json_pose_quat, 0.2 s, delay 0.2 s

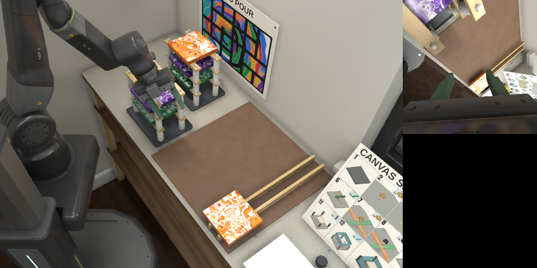R 188 -368 1027, -20 -44 -88, 14 -90 42, 64. Base. Camera -627 -461 1919, 63 0 -78, 0 -100 0
{"arm": {"position": [0.188, -0.368, 1.027], "rotation": [0.221, 0.967, 0.049, -0.114], "gripper": 0.064}, "base": [0.000, 0.000, 0.000]}

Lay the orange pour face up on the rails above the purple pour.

{"arm": {"position": [0.139, -0.404, 0.987], "rotation": [0.309, 0.936, -0.064, -0.158]}}
